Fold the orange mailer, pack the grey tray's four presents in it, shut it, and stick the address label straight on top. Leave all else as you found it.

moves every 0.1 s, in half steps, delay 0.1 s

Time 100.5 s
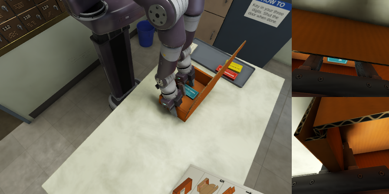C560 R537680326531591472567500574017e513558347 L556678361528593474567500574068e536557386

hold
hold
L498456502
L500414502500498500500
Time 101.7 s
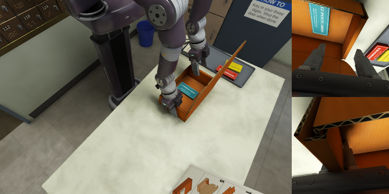C560 R537680326531591472567500574017e513558347 L572653379531591474563501577068e550532400

L569496577499494496500
L569498576499494496500
L572502569499496496500
L576508558499496496500
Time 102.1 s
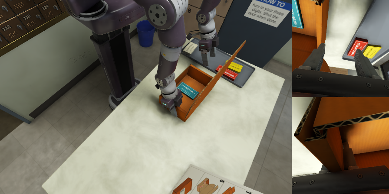C560 R537680326531591472567500574017e513558347 L587653394533591474561500579068e564533413

L579514546499494496500
L579520534499494496500
L582526521497494496500
L582530513497494496500
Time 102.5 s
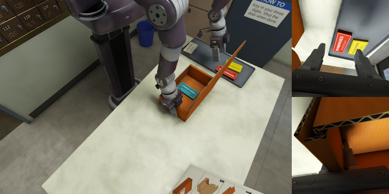C560 R537680327531591472567500575017e513558347 L604658402536590474558500581068e574538422

L584534509499494496500
L588534508499494496500
L588534506497494496500
L580530507497494496500
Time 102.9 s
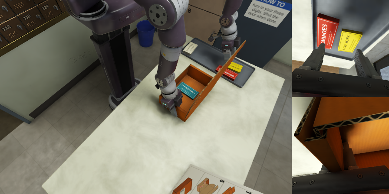C560 R537680327531591472567500575017e513558347 L623666403539589474555500584068e581549427

L549518505
hold
hold
hold
